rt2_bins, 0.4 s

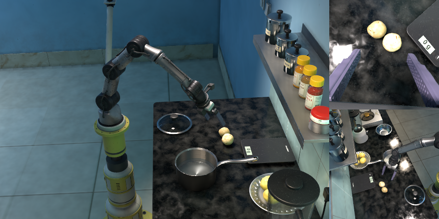R 492 -138 146, 41 25 -88, 68 -72 11, 80. Camera 290 -1647 1239, -1 83 -56, 100 -2 -5

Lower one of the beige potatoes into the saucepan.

0 152 153 88 133 128 179 0
